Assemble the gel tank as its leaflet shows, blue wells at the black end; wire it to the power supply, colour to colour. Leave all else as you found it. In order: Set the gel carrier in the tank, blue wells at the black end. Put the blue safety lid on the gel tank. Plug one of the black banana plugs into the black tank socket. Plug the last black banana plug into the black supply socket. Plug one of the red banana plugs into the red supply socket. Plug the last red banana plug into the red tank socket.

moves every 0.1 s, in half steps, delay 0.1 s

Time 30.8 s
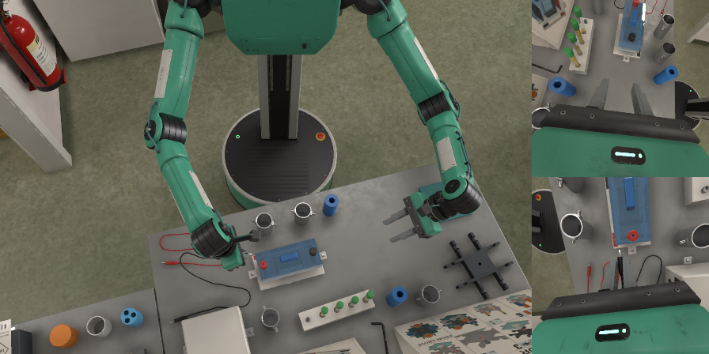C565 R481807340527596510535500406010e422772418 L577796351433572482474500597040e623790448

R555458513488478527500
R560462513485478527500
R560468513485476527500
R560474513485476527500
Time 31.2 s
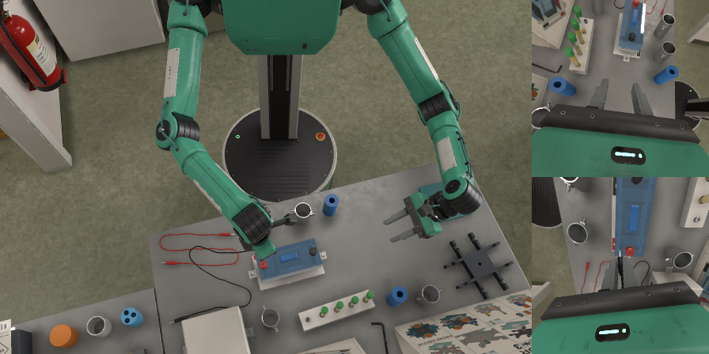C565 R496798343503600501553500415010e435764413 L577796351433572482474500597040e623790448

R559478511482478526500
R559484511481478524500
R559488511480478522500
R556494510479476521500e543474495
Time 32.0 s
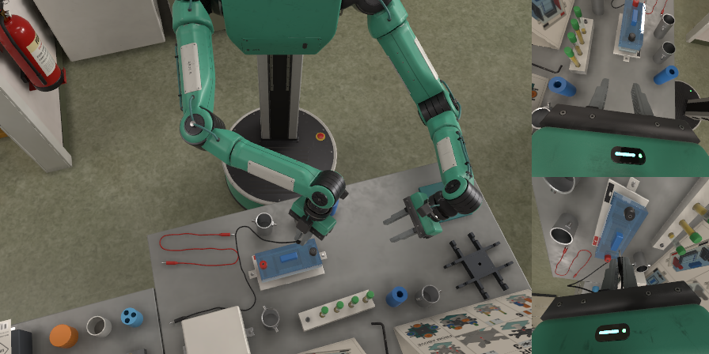C565 R520796346473590466578500438010e453754410 L577796351433572482474500597040e623790448

R535520506475476516500e523494501
R530524504476478514500
R524528503476478514500
R518530504479482512500e514498501
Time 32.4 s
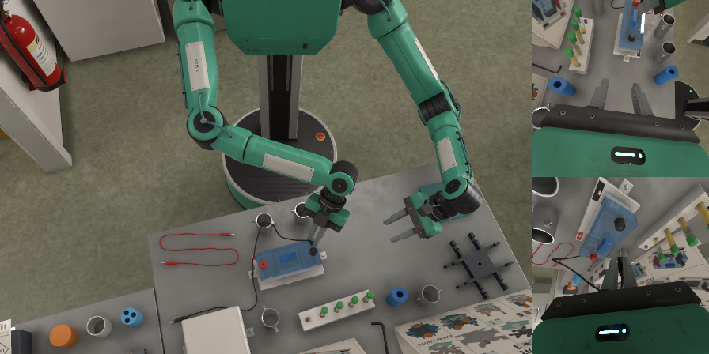C565 R527801347471580448587500451010e456753410 L577796351433572482474500597040e623790448

R508534502486488508500e512494500
R503528501493494504500e508500502
R499514503
hold
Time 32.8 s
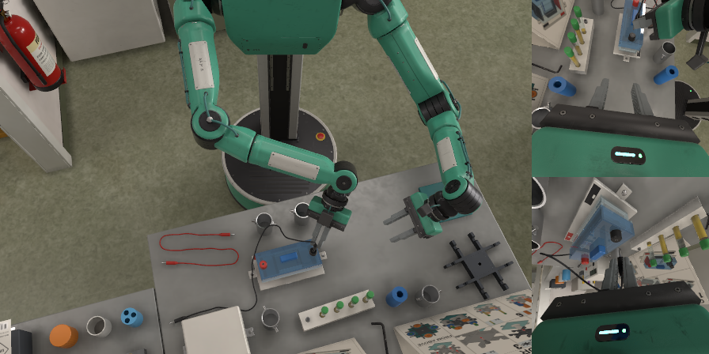C565 R529808347471573438591500458010e457753411 L577796351433572482474500597040e623790448

hold
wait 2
R496498505
hold
hold
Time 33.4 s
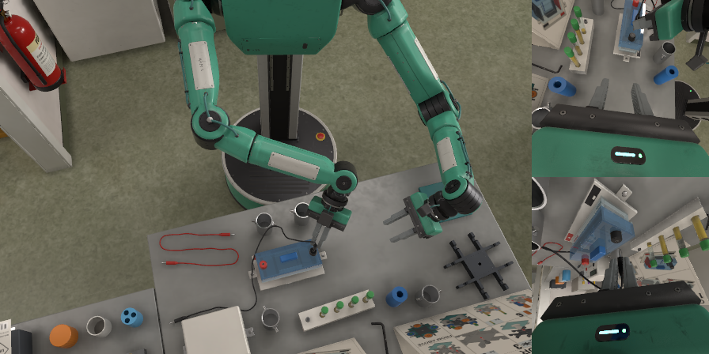C565 R529808347471573438591500458010e457753411 L577796351433572482474500597040e623790448

hold
R497502502501500502500
R497508502502500503500
R497510504503500505500
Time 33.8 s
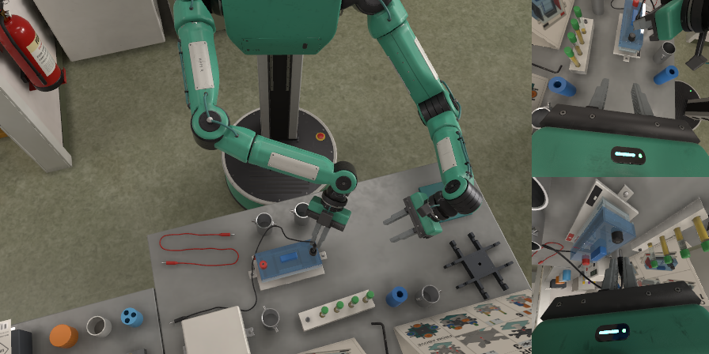C565 R529809347470573439591501458010e457753411 L577796351433572482474500597040e623790448

R497508504505500504500
R497508504
R498508501
R498508501
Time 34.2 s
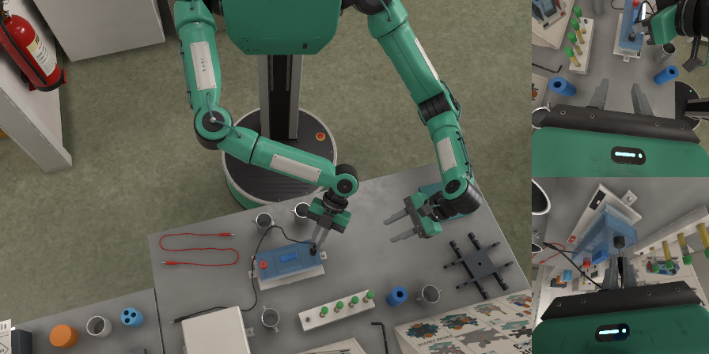C565 R529811347468574441590505458010e459754411 L577796351433572482474500597040e623790448

R497508504
R497506504
R497504502
hold
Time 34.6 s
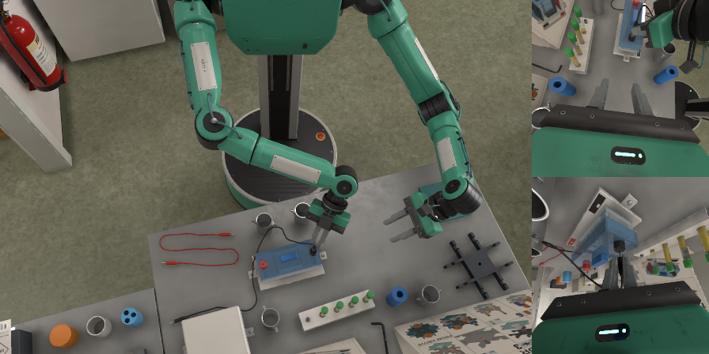C565 R529813347469574441591504458010e459755412 L577796351433572482474500597040e623790448

hold
hold
hold
hold
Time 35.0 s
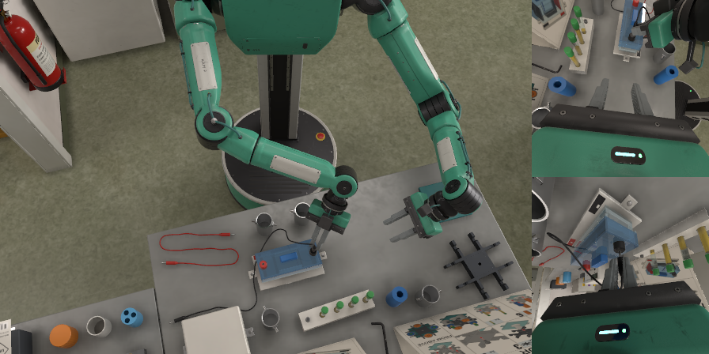C565 R529813347469574441591504458010e459755412 L577796351433572482474500597040e623790448

hold
R497506502
R497512502
R497518502
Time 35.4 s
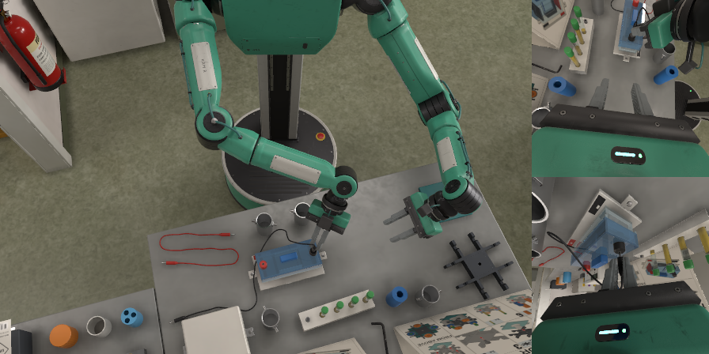C565 R529814347469574440591504458010e459756412 L577796352433572482474500597040e623790448

R497522502
R497522502
R497526502
R497528502
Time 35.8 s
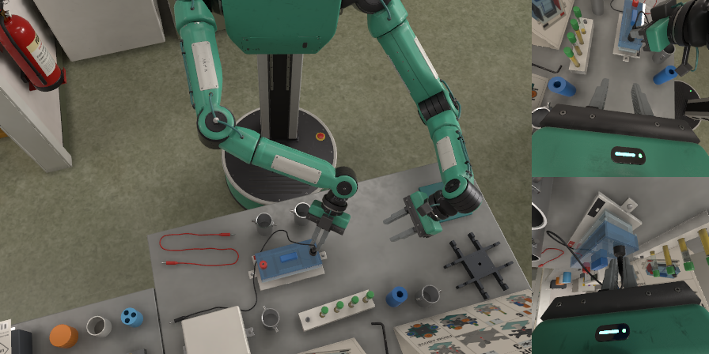C565 R529816347468573439591504458010e460757412 L577796352433572482474500597040e623790448

R497524502
hold
R495522503
R495516503
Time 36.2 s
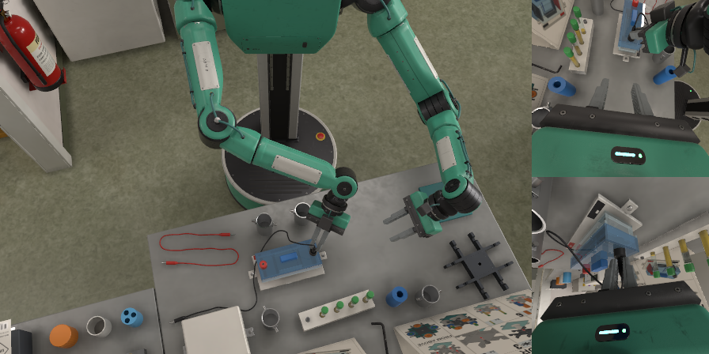C565 R529817347468572439590504457010e461757412 L577796352433572482474500597040e623790448

R497508502
hold
R497506502
hold
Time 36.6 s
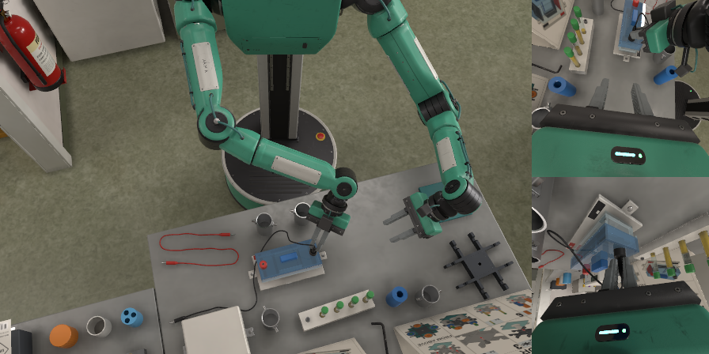C565 R529817347468573440590504458010e460757412 L577796351433572482474500597040e623790448

hold
R497500502
R497494502
R497492502
hold
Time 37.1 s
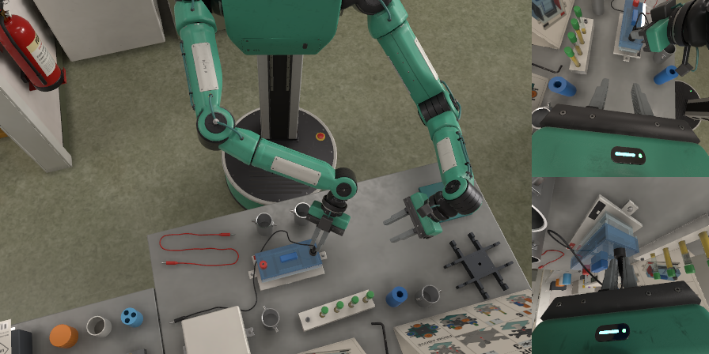C565 R529817347469574441591504458010e460757412 L577796351433572482474500597040e623790448

hold
R497492502498500501522
hold
hold
hold
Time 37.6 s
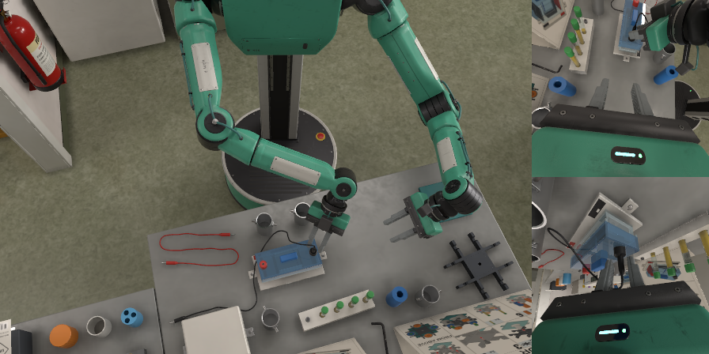C565 R529816347469574441591504458032e459756412 L577796351433572482474500597040e623790448

R504490511
R512472525
R513456536502504499500
R510450538503510498500
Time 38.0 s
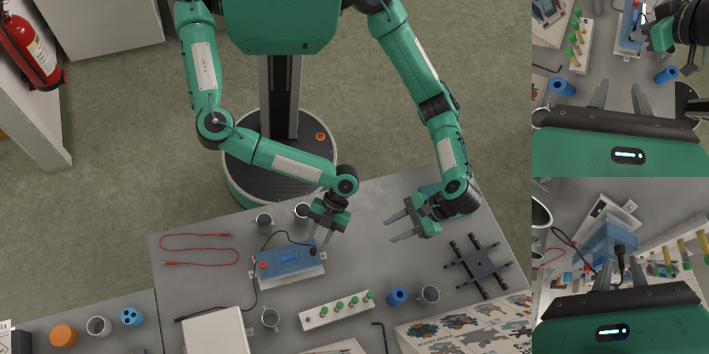C565 R531812350468574441590505458032e460754411 L577796351433572482474500597040e623790448

R500456530509520495500e517474497
R489472517511528491500e515476498
R481480506513534490500e514486501
R480484504513536490500e516500505
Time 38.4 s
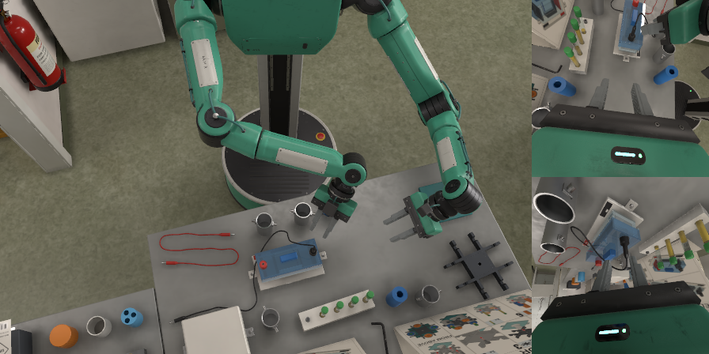C565 R531805355464578449584504446032e461750411 L577796352433572482474500597040e623790448

R478484505512536489500
R475484505511534487500
R473484501509534488500
R473486501508536486500
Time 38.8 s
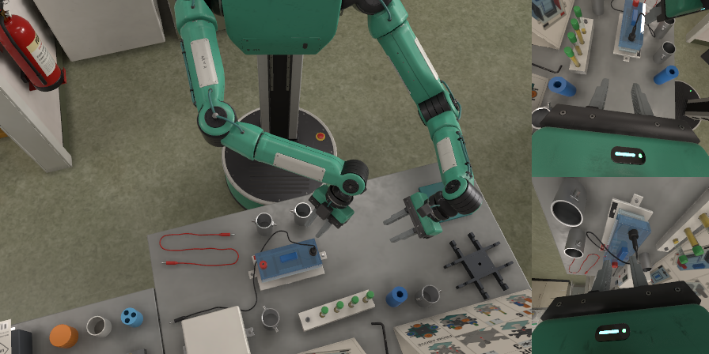C565 R526801355460586468567504426032e462749411 L577796351433572482474500597040e623790448

R473488501508536486500
R471488498508534486500e489488497
R469488497506534485500e483484494
R468488495505534484500
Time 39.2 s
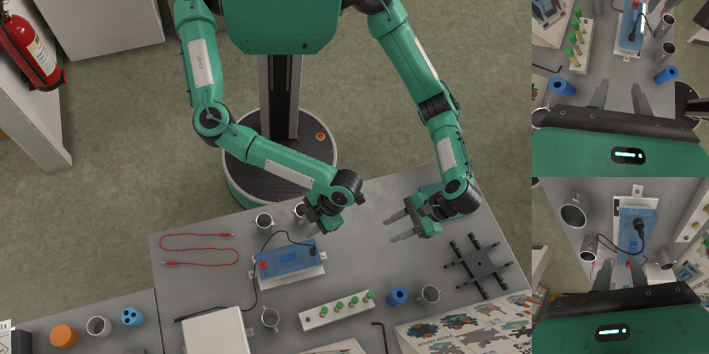C565 R520799354463592486542503410032e458748410 L577796351433572482474500597040e623790448

R468490495505534484500
R467492493503534485500
R468494492503534485500
R466494489502536483500
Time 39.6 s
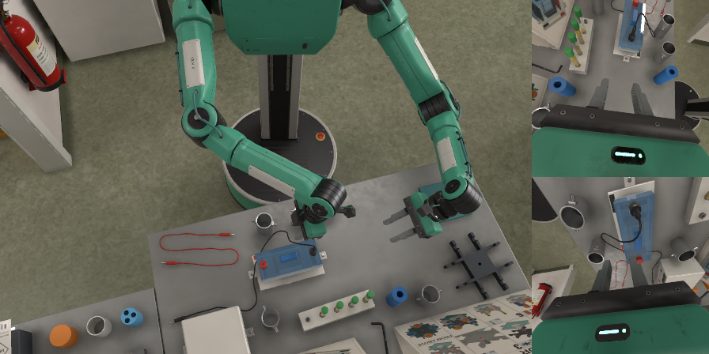C565 R514797353471596496521503402032e453748409 L577796351433572482474500597040e623790448

R465496490500536484500
R464498488498534485500
R463498486497534483500
R464498485497534483500
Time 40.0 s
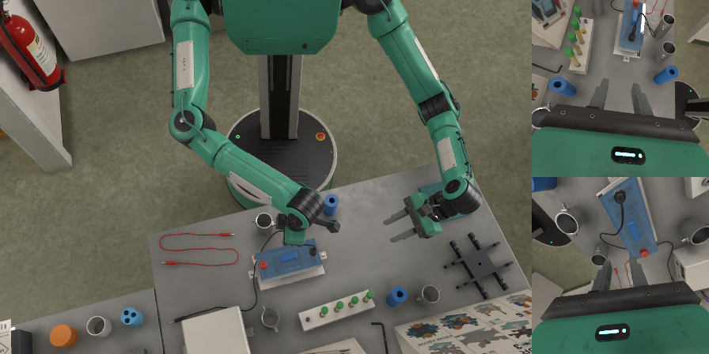C565 R506797349485599504491502400032e442751409 L577796351433572482474500597040e623790448

R463500484496534484500
R463502482494534485500
R461504483494534485500
R463504482492536486500
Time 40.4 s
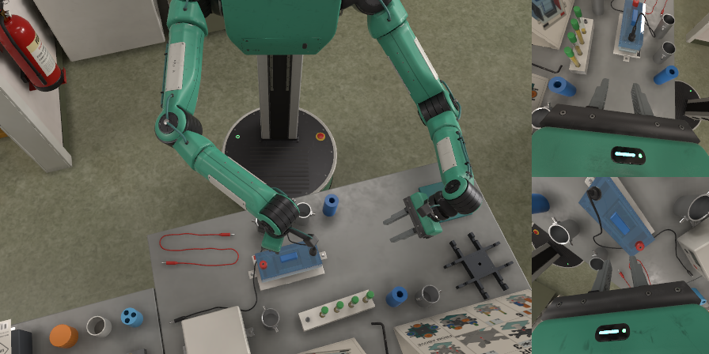C565 R499797346496600503469502405032e435753410 L577796351433572482474500597040e623790448

R462506480492536486500e464526513
R461506478490534485500
R461510478490534487500
R460510477489534488500
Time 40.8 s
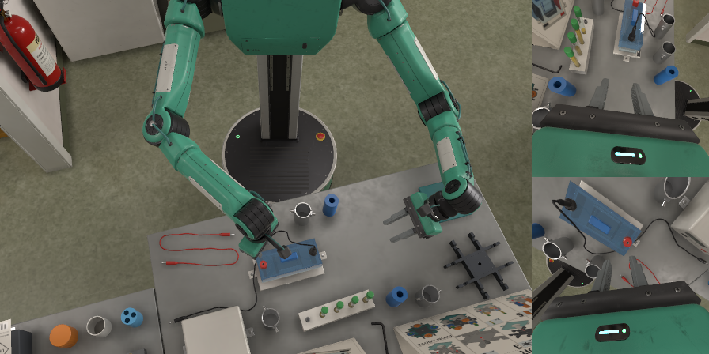C565 R491799341507600497445501417032e425759412 L577796351433572482474500597040e623790448

R460512477487534489500
R461512478487534489500
R462512477487534489500
R461514476488534491500
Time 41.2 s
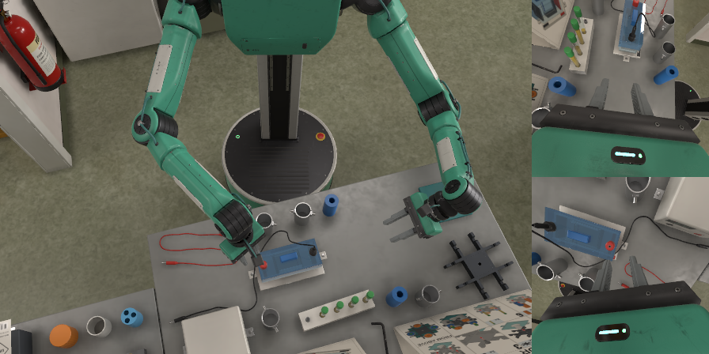C565 R483801335514598485425501434032e417763415 L577796351433572482474500597040e623790448

R461514476486534492500
R462516477484536493500
R461516476484536495500
R464516476484534495500
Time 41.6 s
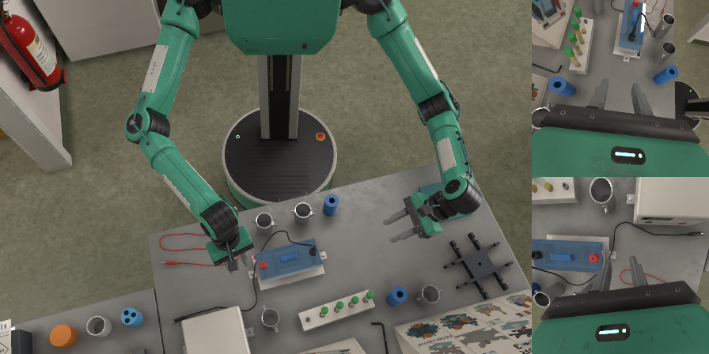C565 R475805329515595471410501456032e410767419 L577796351433572482474500597040e623790448

R464518476484534495500
R465518478484534495500
R466520480483534498500
R466518480484534500500
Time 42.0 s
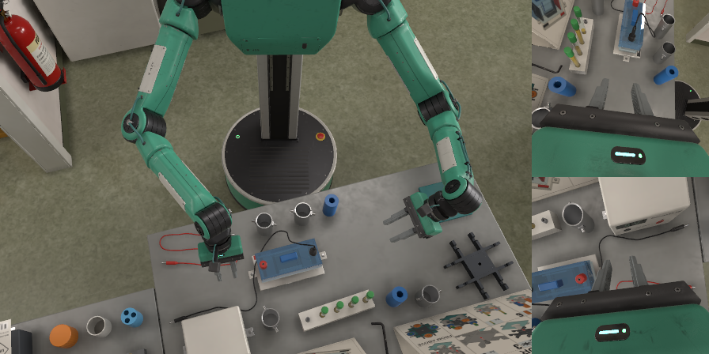C565 R468809323509590457402500481032e407771422 L577796351433572482474500597040e623790448

R466520480484534500500
R469520481482536501500
R471520482483536503500
R472520483484534504500e519508497
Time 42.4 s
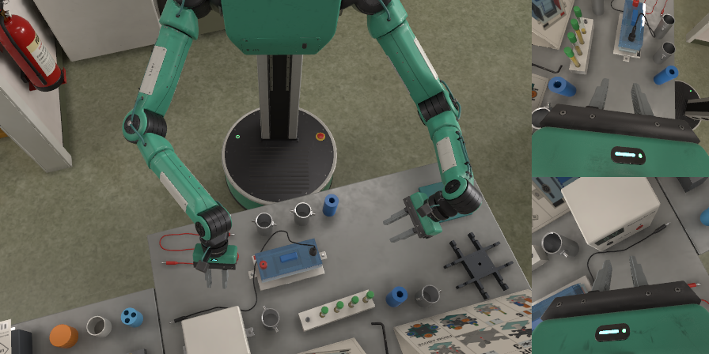C565 R460814318496584446400500508032e407775424 L577796351433572482474500597040e623790448

R473520485484534504500e515490490
R476520486482534505500e515478482
R475518489483536507500e523474480
R478518489485536506500e533474477
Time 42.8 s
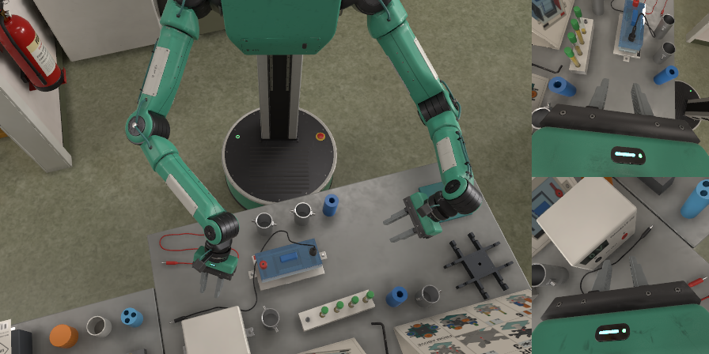C565 R454820314476575439407500537032e410772421 L577796351433572482474500597040e623790448

R479518491486534508500e542476477
R483518494487532510500e552484478
R485520494488528507500e553488480
R490526499493520504500e547492485
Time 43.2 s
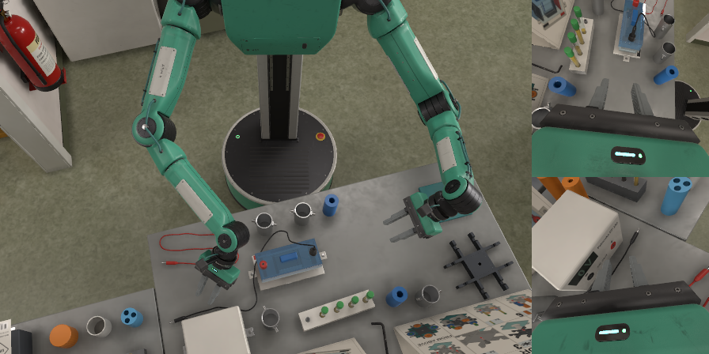C565 R451824311456567440419499559032e419768417 L577796351433572482474500597040e623790448

R494520501497510502500e534494488
R497508502498504501500e520500496
R497502504e512504498
hold
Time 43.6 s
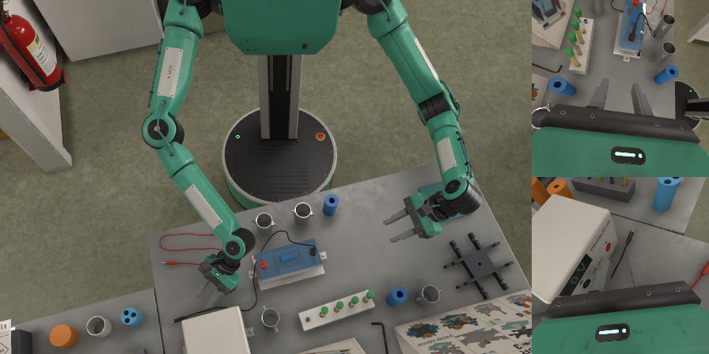C565 R450828311451564442424500565032e422767416 L577796351433572482474500597040e623790448

hold
R508514493500500500480e536500494
R516530484e560498492
R516532484e563498490
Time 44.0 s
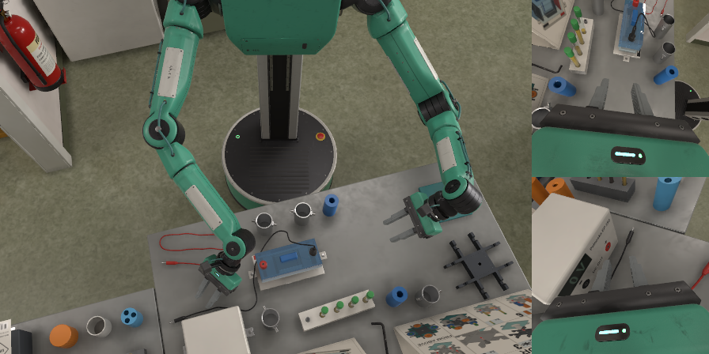C565 R450830310450565442424500565032e424767415 L577796351433572482474500597040e623790448

R508528489e552500494
R500524496e540502498
R496520500e530504501
R497510502
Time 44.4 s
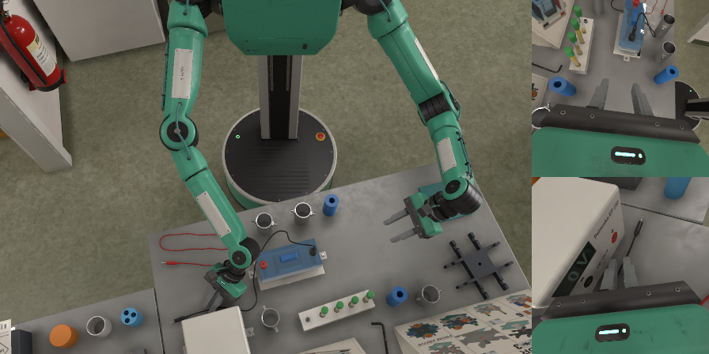C565 R452837307450564442424500565012e434767414 L577796351433572482474500597040e623790448

hold
hold
R497498504500500500488
R497498504
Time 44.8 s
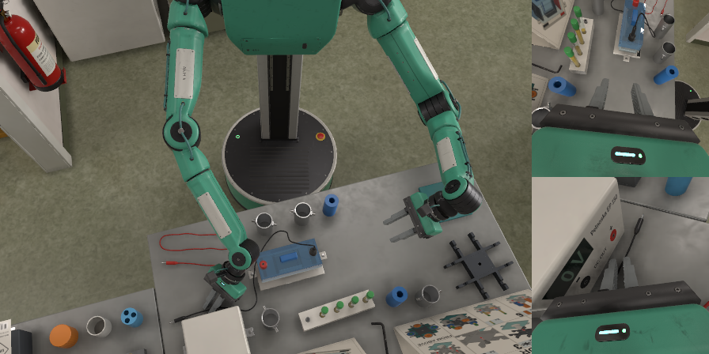C565 R452839307450564442424500565012e435767414 L577796351433572482474500597040e623790448

hold
hold
R498496505
R496488518e481490499
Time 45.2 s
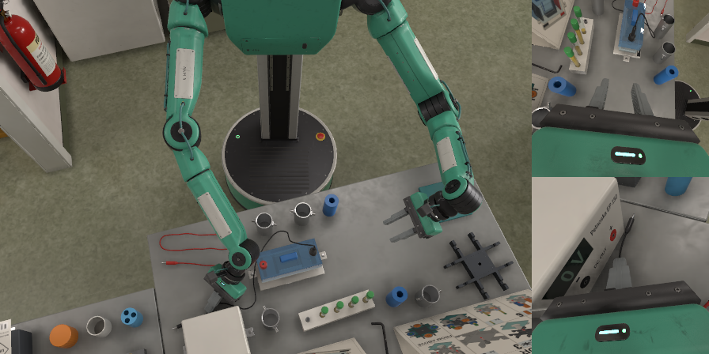C565 R452839307450564442424500565000e436767414 L577796351433572482474500597040e623790448

R492482534e455476497
R490488551e444478499
R492496564
R494498558
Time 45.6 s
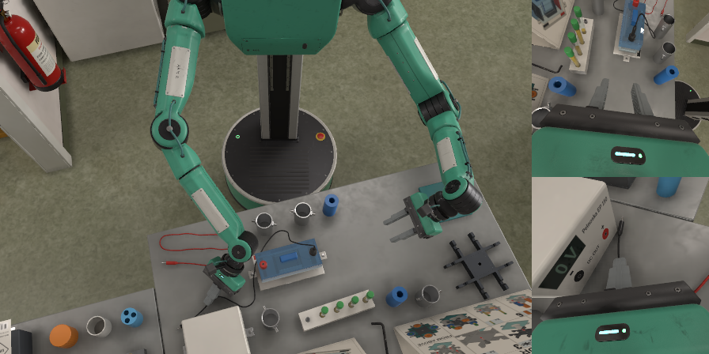C565 R451837313450564442424500565000e426763413 L577796351433572482474500597040e623790448

R493498545
R494498526
R497500511500500500500
R499498503
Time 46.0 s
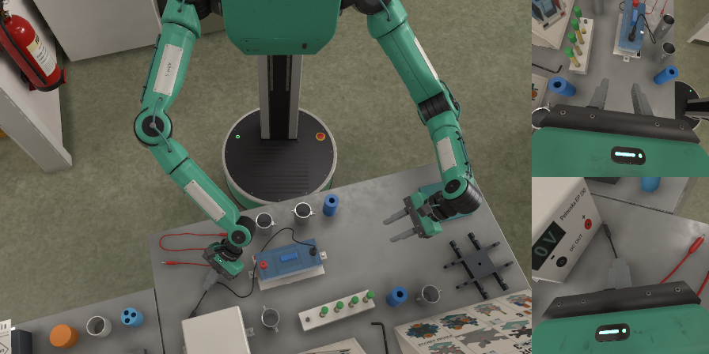C565 R450837323450564442424500565000e417762415 L577796351433572482474500597040e623790448

hold
hold
hold
hold
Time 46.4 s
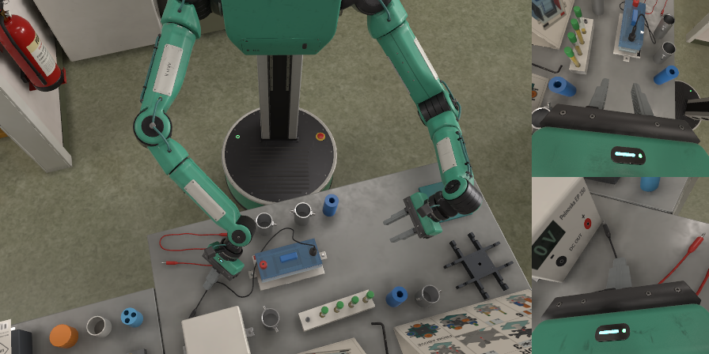C565 R450837323450564442424500565000e416762415 L577796351433572482474500597040e623790448

R494500526
R489500550
R486500553
R489500545
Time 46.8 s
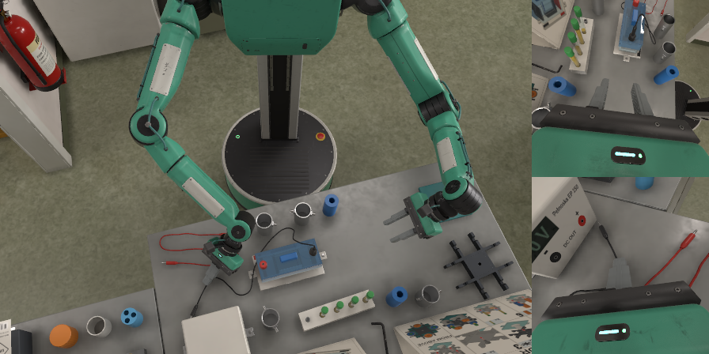C565 R449837328450564442424500565000e412761416 L577796351433572482474500597040e623790448

R492500527
R499500510
hold
hold
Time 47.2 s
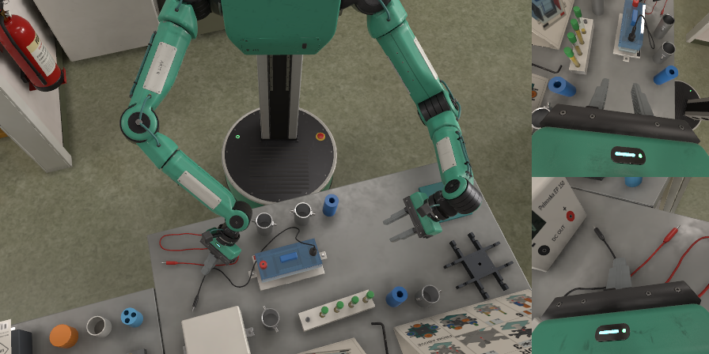C565 R448837334451564442424500565000e408761418 L577796351433572482474500597040e623790448

hold
hold
R497498504500500500540
R498498501500500500540
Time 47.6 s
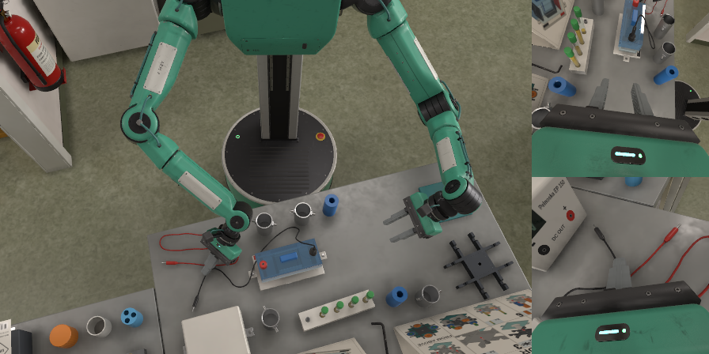C565 R448837334450564442424500565000e408761418 L577796351433572482474500597040e623790448

R498498501500500500540
R499498503500500500520
hold
hold
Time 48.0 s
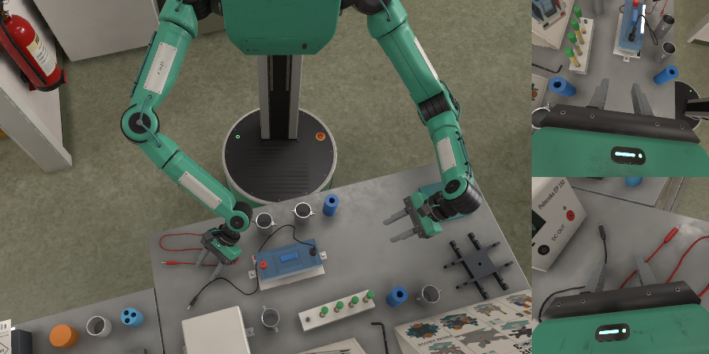C565 R448837334450564442424499565050e408761418 L577796351433572482474500597040e623790448

R497488499499498498500
R497470495499496498500
R494460485500490500500
R488466470500480500500
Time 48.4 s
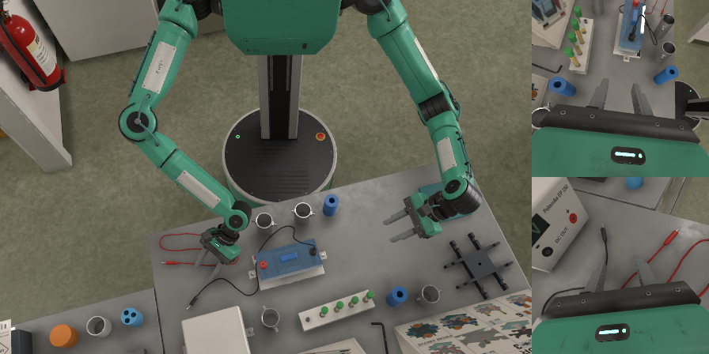C565 R448834333452565441423500563050e406760418 L577796351433572482474500597040e623790448

R485476456500472500500e482474501
R482478451500470500500
R484478451500470500500
R485480456500470500500
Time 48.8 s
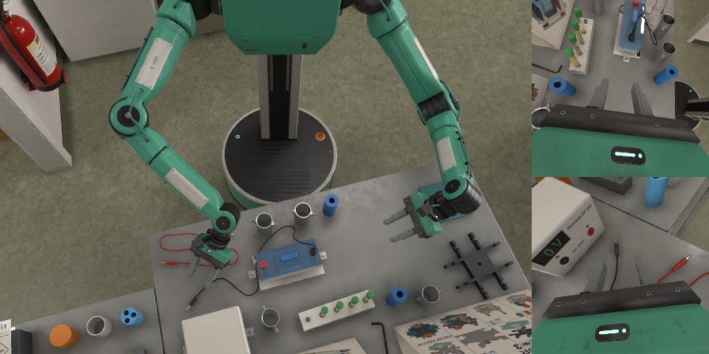C565 R445829324463564433412499548050e402754418 L577796351433572482474500597040e623790448

R490488465499476498500
R492506477499484498500
R494514490500490500500
hold
